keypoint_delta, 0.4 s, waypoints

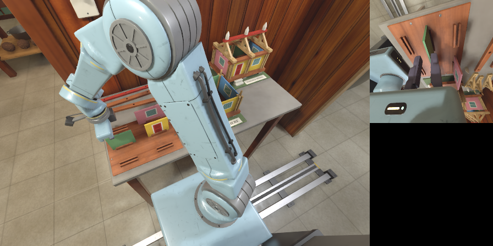R -272 500 320, 0 100 0, -41 0 91, 19. Base. Camera 611, 0 81 58, 100 0 0

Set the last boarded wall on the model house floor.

R502533497498501505504501493 B500500500
